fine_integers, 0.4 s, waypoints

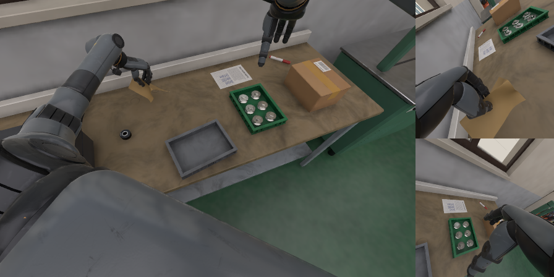R 584 65 1264, 0 0 -100, 100 0 0, 96, tips 17 -13 122, 29 106 123, 6 107 125, -18 107 121. L 576 549 979, 0 2 -100, -89 46 1, 4, tips 17 -33 123, 24 -54 124, 6 -54 124, -13 -48 121. Camera 113 29 1545, 47 21 -86, 41 -91 0
58443,6536,126447,-22198,-22218,30,9600,1683,-1270,12193,2906,10600,12348,560,10705,12460,-1798,10684,12106,57626,54858,97866,-16213,26828,248,448,1717,-3274,12341,2410,-5379,12403,560,-5364,12407,-1268,-4842,12143

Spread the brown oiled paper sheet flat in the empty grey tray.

58357,6475,126501,-22202,-22223,4,9600,1682,-1266,12195,2905,10594,12351,560,10697,12462,-1797,10676,12109,52828,40765,99712,-14986,27542,26,448,1718,-3269,12343,2418,-5323,12388,560,-5437,12445,-1285,-4825,12139
